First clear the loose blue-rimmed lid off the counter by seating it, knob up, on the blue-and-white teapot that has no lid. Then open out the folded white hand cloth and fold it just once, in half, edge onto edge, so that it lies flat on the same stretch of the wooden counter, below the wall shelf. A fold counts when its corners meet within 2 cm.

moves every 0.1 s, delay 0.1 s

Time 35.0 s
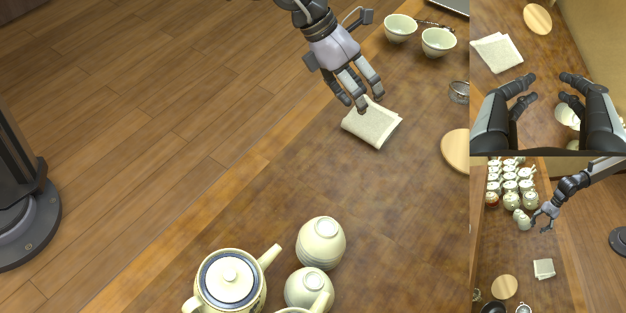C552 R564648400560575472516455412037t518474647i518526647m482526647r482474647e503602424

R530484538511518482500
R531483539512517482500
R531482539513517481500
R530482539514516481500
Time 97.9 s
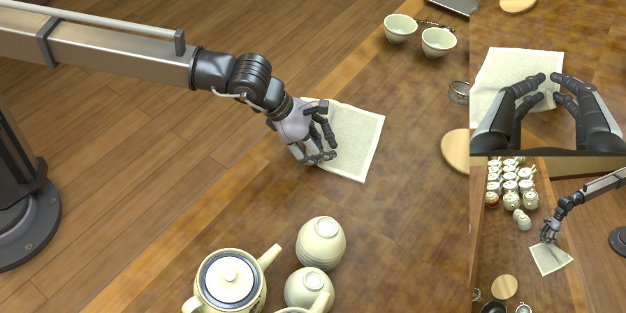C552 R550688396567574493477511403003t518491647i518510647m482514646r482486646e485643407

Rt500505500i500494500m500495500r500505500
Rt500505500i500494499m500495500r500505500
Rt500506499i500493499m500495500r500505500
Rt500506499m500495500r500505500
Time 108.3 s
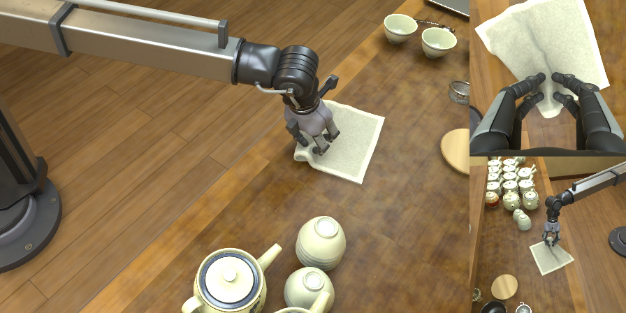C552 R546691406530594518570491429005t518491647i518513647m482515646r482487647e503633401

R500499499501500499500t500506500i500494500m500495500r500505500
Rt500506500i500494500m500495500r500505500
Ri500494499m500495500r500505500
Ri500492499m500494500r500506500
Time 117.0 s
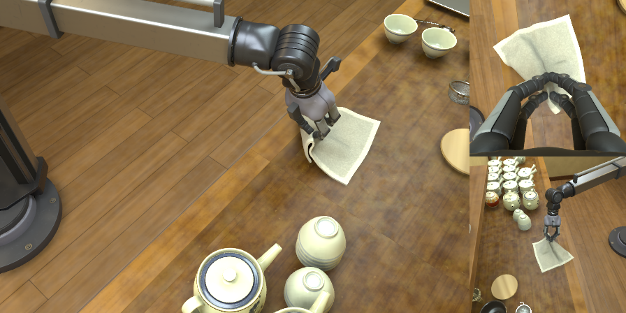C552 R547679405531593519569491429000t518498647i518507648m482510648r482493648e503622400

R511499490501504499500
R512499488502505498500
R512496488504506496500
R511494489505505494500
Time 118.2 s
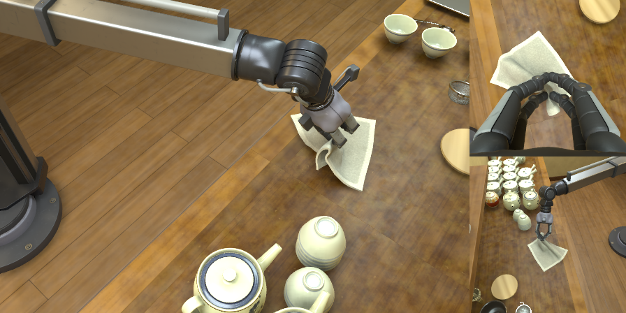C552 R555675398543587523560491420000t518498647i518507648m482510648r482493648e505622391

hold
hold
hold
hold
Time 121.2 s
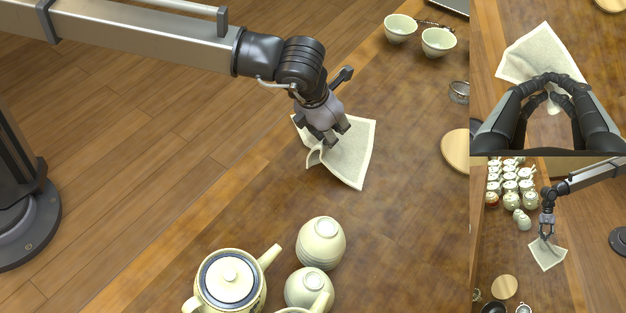C552 R548679400533592521563495422000t518498647i518507648m482510648r482493648e504622396

R471506512500497514500
R471504513503497513500
R470502513504497513500
R471501513505497513500
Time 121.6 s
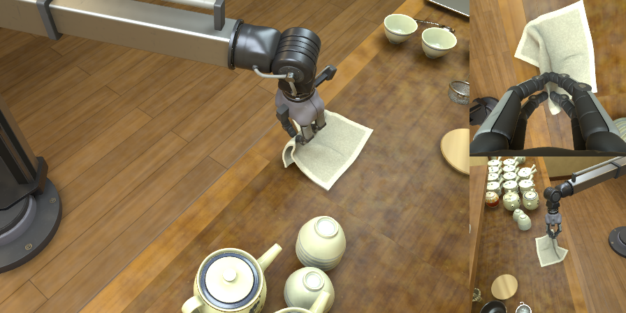C552 R534681405513596523566509425000t518498647i518507648m482509648r482493648e502622399

R472499513505497513500m500459471
R477498511504498510500
R483498509503498507500
R491498504
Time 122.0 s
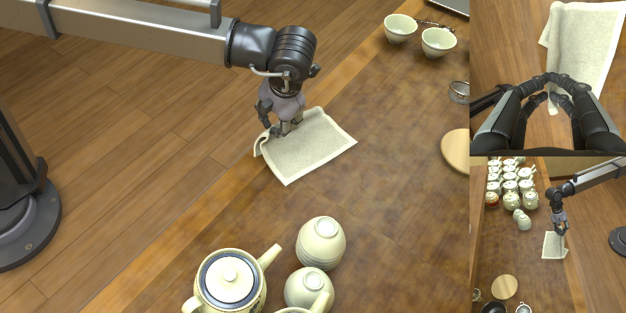C552 R523681410497596529566524428000t518498647i518507648m482509647r482493648e501622400

hold
hold
R501500500
hold
hold
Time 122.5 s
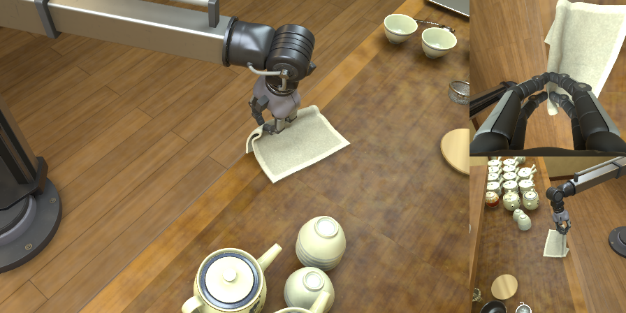C552 R521680411495595529566526429000t518498647i518507648m482509647r482493648e501622400

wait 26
R499500501
R496500502500500501500
R493500504500499501500
R489500506500498500500
R487500507500498500500
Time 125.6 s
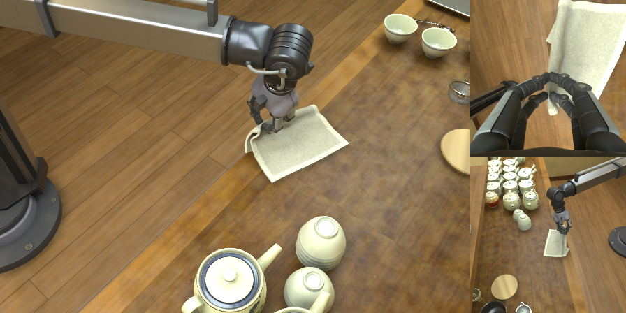C552 R519680412494595529566526430000t518498647i518507648m482509647r482493648e498622402

R488500506
R492500505500499501500
hold
R499500501
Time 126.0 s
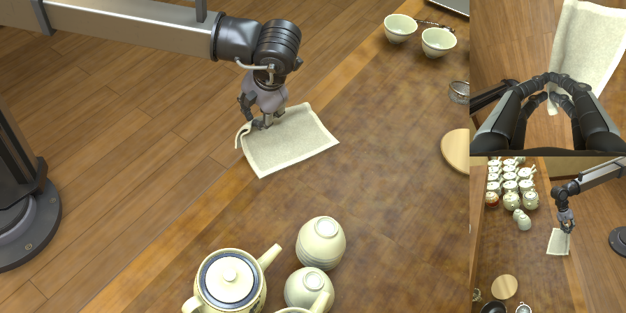C552 R515680415493595529568526431000t518498647i518507648m482509647r482493648e495622404

hold
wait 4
R500502500
R500508500e500508499
R500516500e500516499
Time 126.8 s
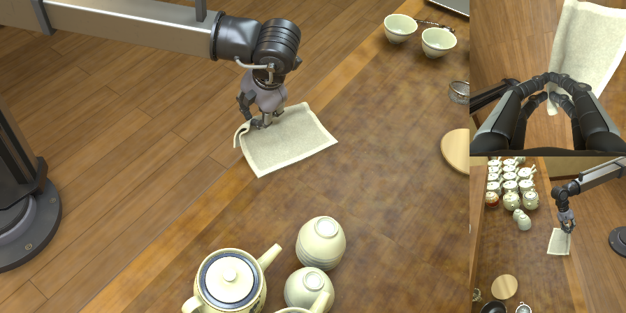C552 R515681415493595529568526431000t518498647i518507648m482509647r482493648e495623404

R500522499e500521500
R500524499e500522500
R500521500e500521500
R500513500e500513500
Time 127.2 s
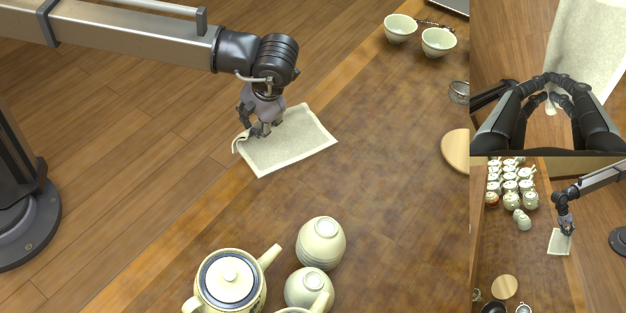C552 R515690415493595529568526431000t518498647i518507648m482509647r482493648e495632404

hold
R500500500
hold
hold
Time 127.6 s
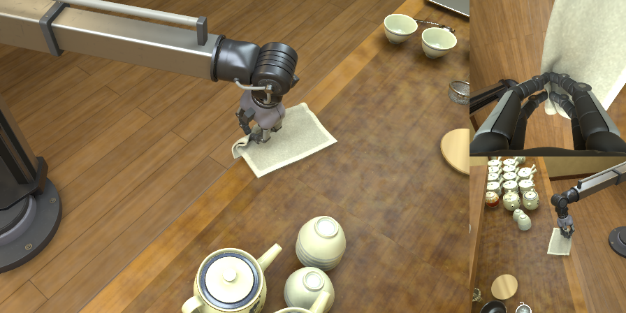C552 R515692415493595529568526431000t518498647i518507648m482509647r482493648e495633404

hold
R505500500501501496500
R511500499501501492500
R516500498501501490500
R520499498500501489500
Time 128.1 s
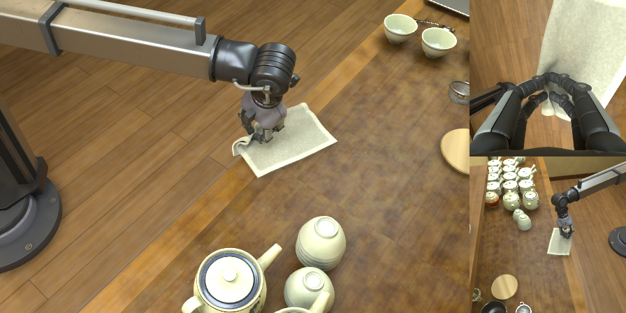C552 R518692415500595530569522431000t518498647i518507648m482509647r482493648e494633403

R522499497499501488500
R522499496498500489500
R522500494496499490500
R521500493495499492500
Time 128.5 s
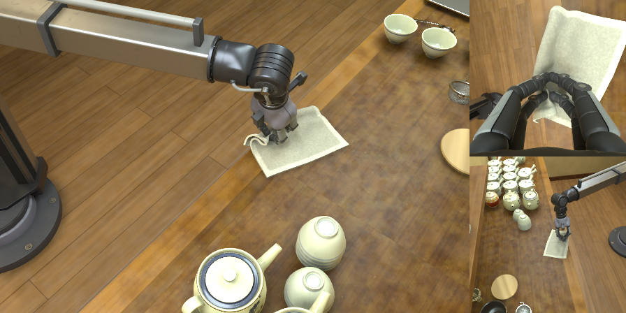C552 R528692413515595529571510430000t518498647i518507648m482509648r482493648e495633403

R520500492495499493500
R519500491495499494500
R516501492496499496500
R511500493497499497500
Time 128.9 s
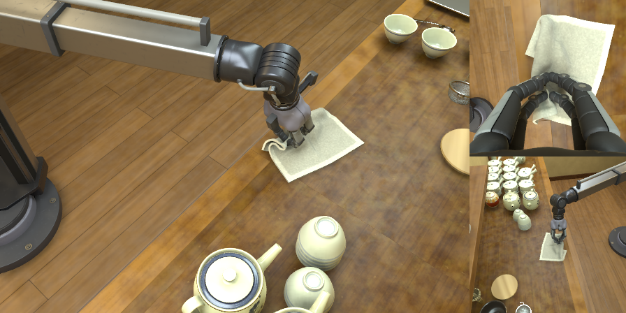C552 R536692410524595522573498431000t518498647i518507648m482509648r482493648e498634403

R506500496
hold
hold
hold
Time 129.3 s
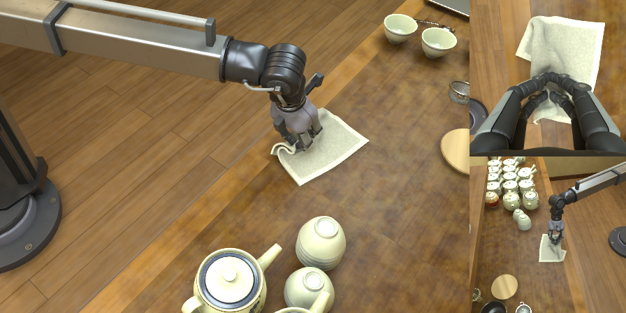C552 R538691408525595520573495432000t518498647i518507648m482509648r482493648e499633403

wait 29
R494501498501501500500
R487501497502503501500
R480500495502505502500
R477500494502506503500
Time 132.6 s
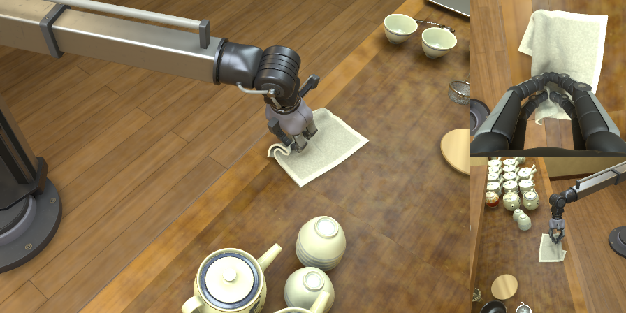C552 R534692407525595521570497429000t518498647i518507648m482510648r482493648e495634401

R474500494503506503500
R475500495503506502500
R479500495502505501500
R486500496501503501500
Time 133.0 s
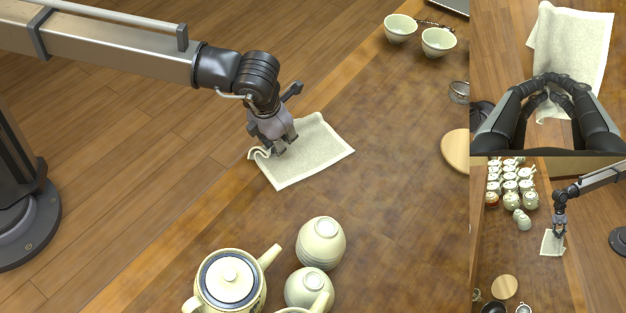C552 R524691404524594522564502423000t518498647i518507648m482509648r482493648e485633398

R493501498
hold
R500500500
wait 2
R500500500
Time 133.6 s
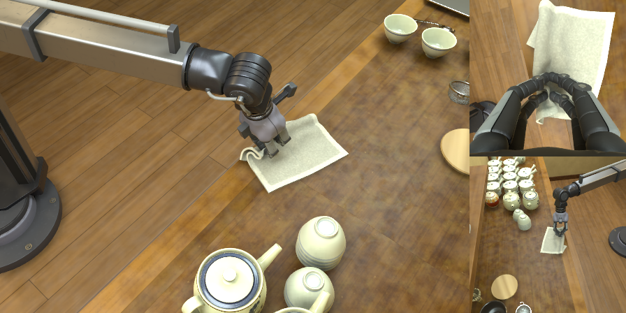C552 R522692404523595523563503423000t518498647i518507648m482509648r482493648e484633398

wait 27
Rt500520486i500467477m500467479r500532478
Rt500499496i500491492m500490493r500508493
Rt500483499i500514498m500512499r500486499
Rt500478500i500519499m500517499r500481499
Rm500520500r500479500
Rt500490501i500511501m500511501r500482500
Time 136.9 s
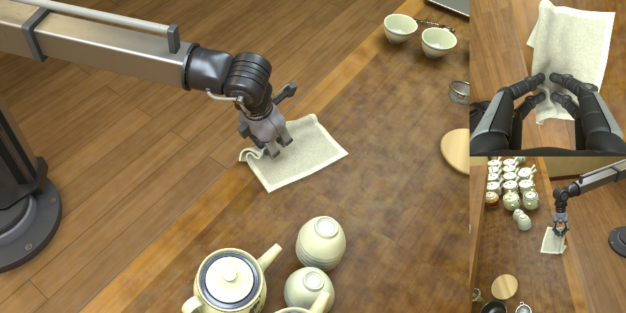C552 R522692404523595523563503423023t518480646i518519646m482520646r482481646e484633398

Rm500503500r500494500
Rr500501501
Rm500499500
hold
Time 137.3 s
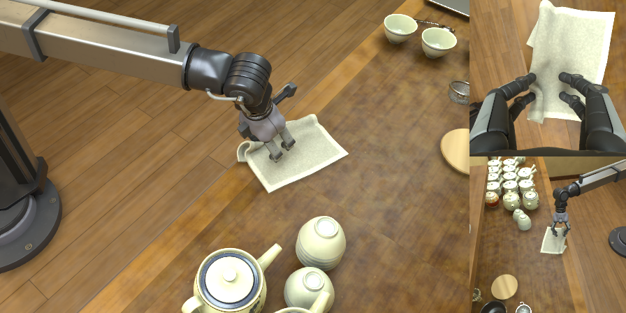C552 R522692404523595523563503423035t518474647i518526646m482527646r482472646e484633398

Rr500502500
hold
hold
R500496500e500496500
R500488500e500488500
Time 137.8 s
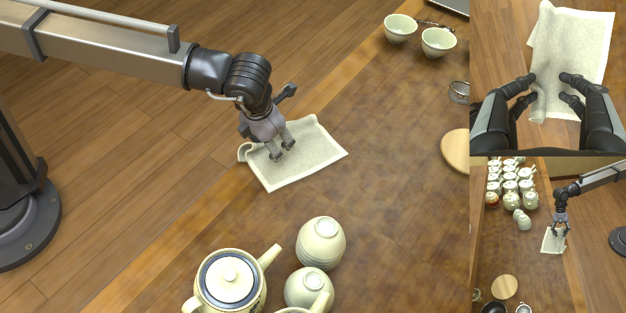C552 R522691404523595523563503423035t518474647i518526646m482527646r482474647e484633398

R500481500e500481500
R500477500e500479499
R500480500e500480500
R500487500e500487500
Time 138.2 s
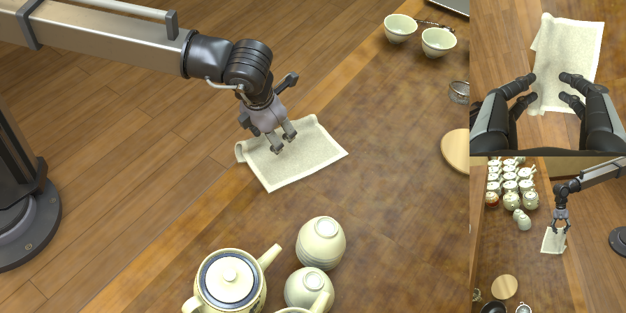C552 R522683404523595523563503423035t518474647i518526646m482527646r482474647e484624398

hold
hold
hold
hold
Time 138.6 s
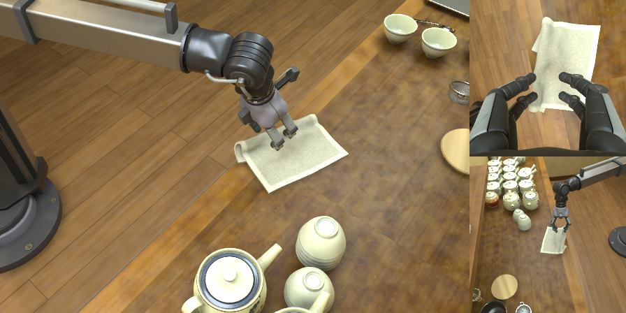C552 R522682404523595523563503423035t518474647i518526646m482527646r482474647e484623398

R508500495500502500500
R518500490500504499500
R527500485500506499500
R532500483500507499500
R534500482499507499500
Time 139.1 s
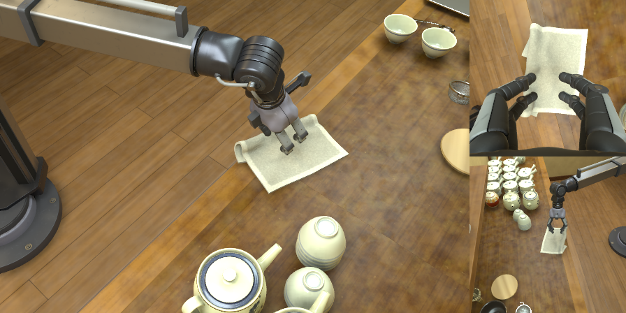C552 R530681399526594521558502419035t518474647i518526646m482526646r482474647e493623394

R533500483499507498500
R527499486499505498500
R520499490500504499500
R510500495
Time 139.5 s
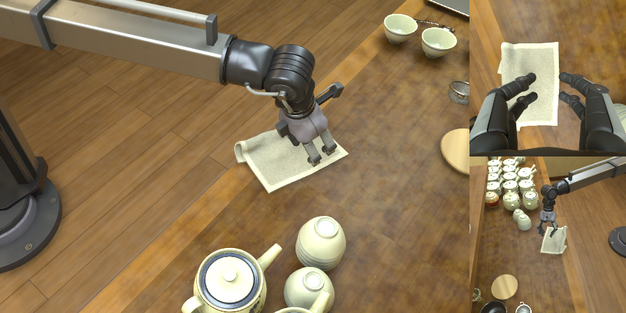C552 R544681393529594517551500414035t518474647i518526646m482526646r482474647e503623389

hold
R500500500
hold
R500500500
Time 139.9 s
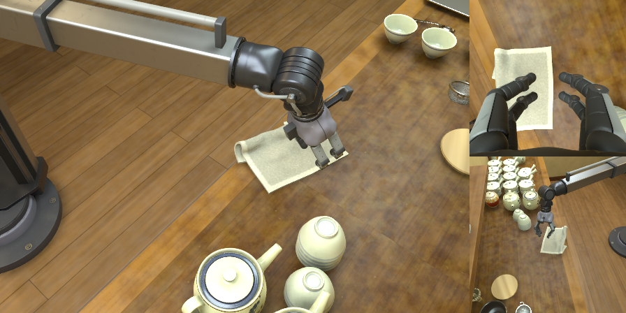C552 R545681392530594517549501413035t518474647i518526646m482526646r482474647e503624389

R500505500e499505501
R500513500e499513501
R500522500e500520501
R500525500e500523501
R500523500e500523501
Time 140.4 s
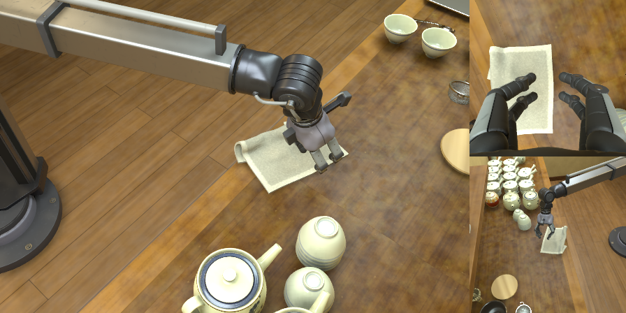C552 R545688392529594517550501413035t518474647i518526646m482526646r482474647e504631389

R500518500e499518501
R500510500e499510501
hold
hold
